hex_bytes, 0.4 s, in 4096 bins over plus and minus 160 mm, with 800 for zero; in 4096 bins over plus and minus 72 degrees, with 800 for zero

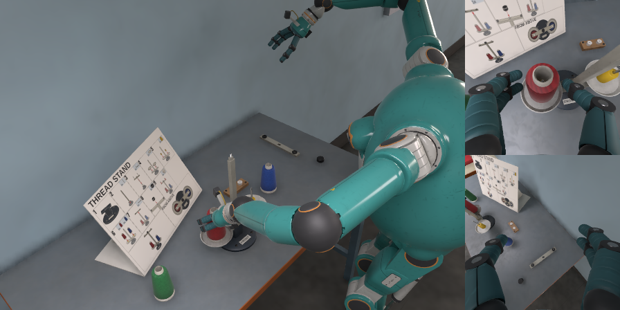R 136 654 1470, -70 70 -14, -19 0 98, 114, tips 0 -66 146, 12 65 147, -12 65 146. L -99 931 897, -38 72 58, 84 1 54, 64, tips 0 41 145, 12 -40 147, -12 -40 147. Base. Camera 1088, -3 61 79, 100 5 0

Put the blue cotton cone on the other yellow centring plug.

8E357E8688448007C05138008B38008007338038007378028F27F65348008008007E6800800800800800800800800800800800800
